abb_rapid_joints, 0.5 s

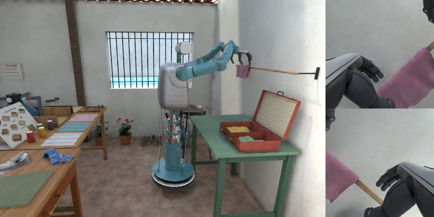R joints 108 17 -65 72 47 -85 48, 638 -97 614, 37 -1 -93, 93 0 37, 52, tips 15 13 124, 21 80 126, 4 80 125. L joints 106 15 -61 72 44 -87 46, 638 94 613, 37 0 -93, -93 1 -37, 51, tips 15 -14 125, 21 -80 125, 4 -80 126. Torso joints 400. Base. Camera -249 -1838 682, 7 96 -27, 100 -7 0
T_ROB_R: MoveAbsJ [108.3,16.7,-64.9,72.3,47.1,-85.2,47.7], vmax, fine, tool0;
T_ROB_R: g_MoveTo 51.9;
T_ROB_R: Set_thumb [15.4,13.1,124.0];
T_ROB_R: Set_index [21.2,79.8,125.5];
T_ROB_R: Set_middle [4.2,80.0,125.1];
T_ROB_L: MoveAbsJ [106.2,15.0,-60.9,71.7,44.4,-86.7,45.6], vmax, fine, tool0;
T_ROB_L: g_MoveTo 51.0;
T_ROB_L: Set_thumb [15.0,-13.9,124.8];
T_ROB_L: Set_index [21.1,-79.9,125.5];
T_ROB_L: Set_middle [4.2,-80.0,125.5];
Set_torso [400.0];
Set_base [0.0,0.0,0.0];

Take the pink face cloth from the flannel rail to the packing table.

T_ROB_R: MoveAbsJ [108.2,17.0,-64.8,72.4,47.2,-85.1,47.7], vmax, fine, tool0;
T_ROB_R: Set_thumb [15.4,13.7,124.0];
T_ROB_R: Set_index [21.2,79.5,125.6];
T_ROB_R: Set_middle [4.2,79.6,125.0];
T_ROB_L: MoveAbsJ [106.3,14.6,-61.0,71.4,44.3,-86.7,45.6], vmax, fine, tool0;
T_ROB_L: g_MoveTo 51.1;
T_ROB_L: Set_thumb [15.2,-14.5,124.8];
T_ROB_L: Set_index [21.1,-79.2,125.5];
T_ROB_L: Set_middle [4.2,-79.2,125.5];
Set_base [1.1,52.2,-0.1];
